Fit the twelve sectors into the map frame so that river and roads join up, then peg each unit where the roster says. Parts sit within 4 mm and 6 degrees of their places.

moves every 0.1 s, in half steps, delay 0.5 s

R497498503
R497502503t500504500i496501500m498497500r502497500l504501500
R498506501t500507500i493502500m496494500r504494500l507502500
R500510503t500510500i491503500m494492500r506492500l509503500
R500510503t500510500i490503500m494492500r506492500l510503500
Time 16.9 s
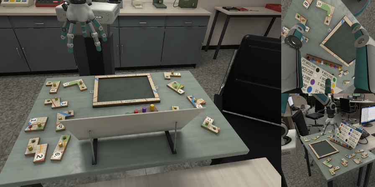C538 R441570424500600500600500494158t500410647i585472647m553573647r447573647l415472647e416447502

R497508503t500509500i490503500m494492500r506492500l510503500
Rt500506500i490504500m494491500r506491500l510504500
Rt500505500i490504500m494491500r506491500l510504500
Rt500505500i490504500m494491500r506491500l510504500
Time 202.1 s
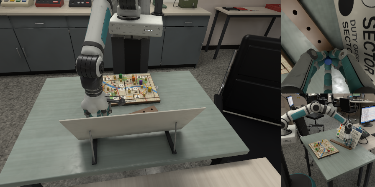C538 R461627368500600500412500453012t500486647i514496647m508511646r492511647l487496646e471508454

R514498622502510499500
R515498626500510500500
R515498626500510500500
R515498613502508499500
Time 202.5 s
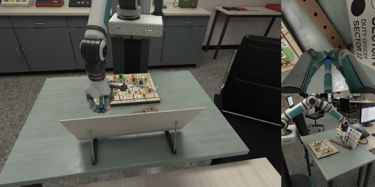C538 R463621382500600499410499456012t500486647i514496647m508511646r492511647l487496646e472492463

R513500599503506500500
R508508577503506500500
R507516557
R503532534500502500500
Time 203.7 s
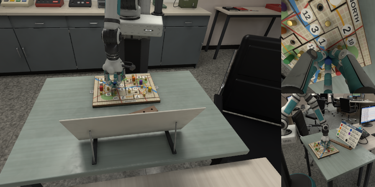C538 R469628431500600500405500468012t500486647i514496647m508511647r492511647l487496646e474476479

R498514501
R500512503
R500508503
R498504501t500518489m487481485l516506490
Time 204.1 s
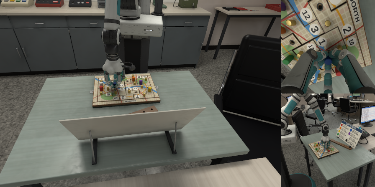C538 R469629431500600500405500468012t500486647i514496647m508511647r492511647l487496646e474477478

hold
hold
hold
R498500501t500509495i489503494m493490493r508490493l508503495
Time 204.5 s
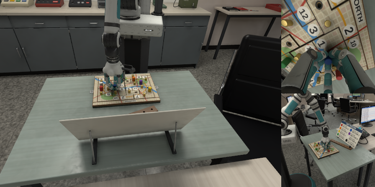C538 R469632431500600500405500468012t500486647i514496647m508511647r492511647l487496646e474479476

R498502501t500499500i499500500m500499500r500499500l501500500
Ri501500500m500501500r500501500l499500500
Rm500501500r500501500
R500500503t500500499i501500499m500501499r500501499l499500499
R500498503t500499499m501501499
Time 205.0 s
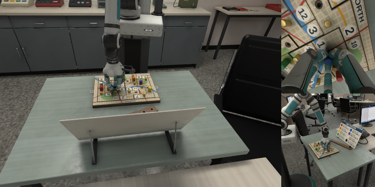C538 R469633431500600500405500468012t500486647i514496647m508511647r492511647l487496646e474479475

R498494501t500495499i504498499m503503499r497504499l495498499
R498488501t500491500i508497500m506507500r494509499l492497500
R498470501l492497500
R498456501r496505500l495498501
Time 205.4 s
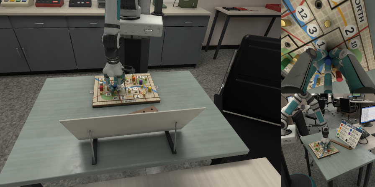C538 R469633431500600500405500468016t500484647i516496647m509513647r491512648l485495646e474479475

R498458494t500499500i502499500
R494472484
R489486465500498500500
R485496448500496500500
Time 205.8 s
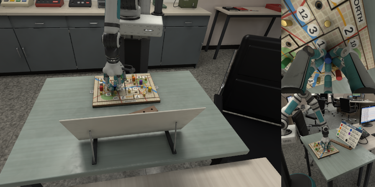C538 R469630431500600500405500468031t500476646i522493646m513519646r486519646l479493646e474477477

R482500429500494500500
R476498413500494500500
R471498401500494500500
R471498394499492498500
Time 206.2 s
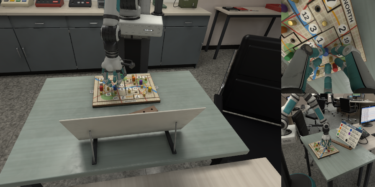C538 R468624426500600499405500468035t500475647i524492646m515521647r485520646l477492646e474475480

R471498391499492498500
R471498391498494501500
R471498391498494501500
R472498393498492501500
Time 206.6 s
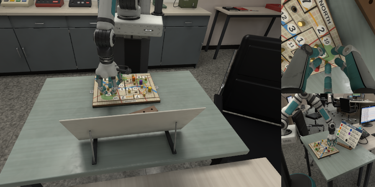C538 R463624408500600500407500464035t500475647i524492646m515521647r485520646l476492646e472482472

R474498404497492500500
R477500417497494500500
R481504435
R488512452500498500500
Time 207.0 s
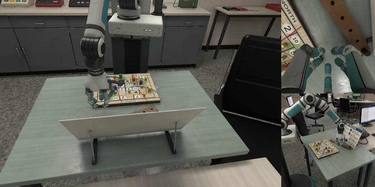C538 R457624384500600500409500459035t500475647i524492646m515521647r485520646l476492646e469496461

R492512472
R496508485497498500500
hold
hold
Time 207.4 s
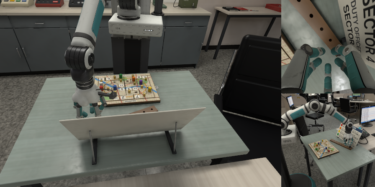C538 R452625366500600500411500455035t500475647i524492646m515521647r485520646l476492646e467511453

R498498501
hold
hold
R500512503t500502500i499500500m499499500r501499500l501500500
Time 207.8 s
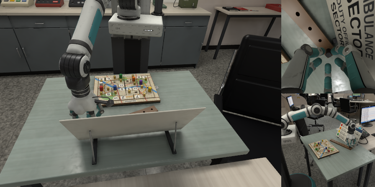C538 R451627361500600500411500454035t500475647i524492646m515521647r485520646l476492646e467517451

R498526501t500505500i496501500m497496500r503497500l504501500
R498530501
R498524501t500505500i496502500m497496500r503496500l504502500
R500512503t500505500i495502500m497496500r503496500l504502500
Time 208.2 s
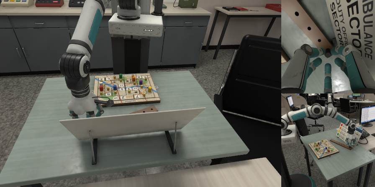C538 R451627361500600500411500454035t500475647i524492646m515521647r485520646l476492646e466517451

Rt500505500m497496500r503496500l504502500
Rt500505500i495501500m497496500r503496500l504501500
Rt500505500i495501500m497495500r503496500l505501500
R498498501t500503500i495501500m497495500r503496500l505501500
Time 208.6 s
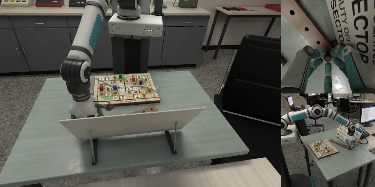C538 R451633361500600500411500454026t500480647i520493647m512517647r487517646l480493646e466521450

Rt500500499i495502500m500499500r500499500l505502500
Rt500505497i495502497m496495496r503495497l505502497
Rt500511494i488504492m491488491r508489492l512504492
Rt500516491i481506486m487482486r513483487l519506486
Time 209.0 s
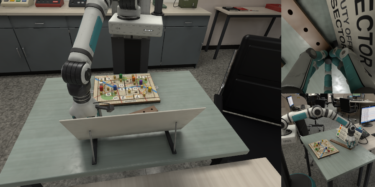C538 R451633361500600500411500454016t500485647i515495647m509513647r490514647l484495647e466522450

Rt500516491i480507486m487482486r513482486l520507486
R500494503l520506487
R498482501i481506487
R500468503
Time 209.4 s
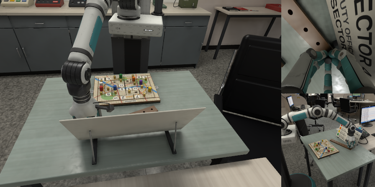C538 R451633361500600500411500454014t500486647i514495647m509512647r491512647l486495647e466522450

R505454509
R513450518
R524456532
R534468547501502502500
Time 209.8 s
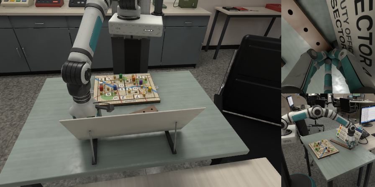C538 R451632361500600500411500454012t500487646i513496646m508512647r491512646l486496646e466521450

R549482564
R560492575
R567498585502502499500
R572498591
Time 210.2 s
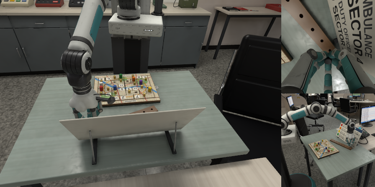C538 R455622366500600499411500454012t500487646i513496646m508512647r491512646l486496646e468511454

R573498593502502499500
R573498593500502500500
R573498593500504500500
R574498594
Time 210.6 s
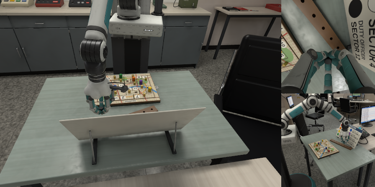C538 R466621380500600500411500455012t500487646i513496646m508512647r491512646l486496646e474496461

R572498594502502499500
R572498594
R573498593502502499500
R572498591
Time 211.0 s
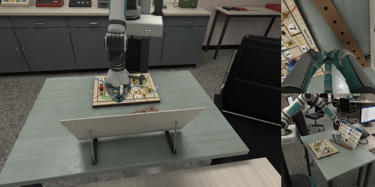C538 R482621399499600499410499457012t500487646i513496646m508512647r491512646l486496646e482484470

R563498583502502499500
R553500573
R543506558
R532514541502502499500
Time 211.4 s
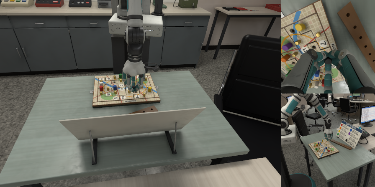C538 R498621419499600499409499458012t500487646i513496646m508511647r491512646l486496646e489476479

R519528526
R509536516
R502524509
R500506503499500498500
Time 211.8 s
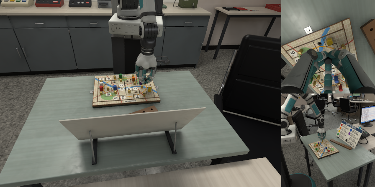C538 R511621435499600500409499459012t500487646i513496646m508511647r492512646l486496646e495472486

hold
hold
R497506500
R497512500
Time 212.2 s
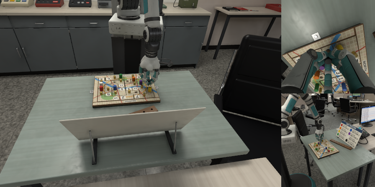C538 R514628438500600501409500460012t500487646i513496646m508511647r492512646l486496646e498475483

R498514501
R500512503
R500512503
R498510501
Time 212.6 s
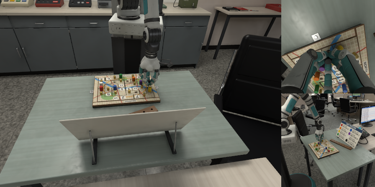C538 R514628438500600500409500460012t500487646i513496646m508511647r492512646l486496646e498475482

hold
hold
hold
R498500501t500508496i490503495m493491494r506490494l511503494
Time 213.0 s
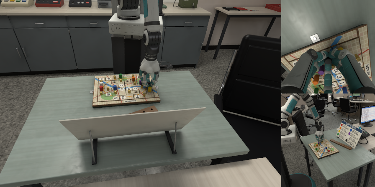C538 R514631438500600500409500460012t500487646i513496646m508511647r492512646l486496646e499477480

R498502501t500501500i499500500m500499500r500499500l501500500
Rt500499500i501500500m500501500r500501500l499500500
Rm500501500r500501500
Rt500499499i501500499m500501499r500501499l500500499
R497498503m501501499r499501499l499500499
R497494503t500495499i505498499m503504499r497504499l496498499
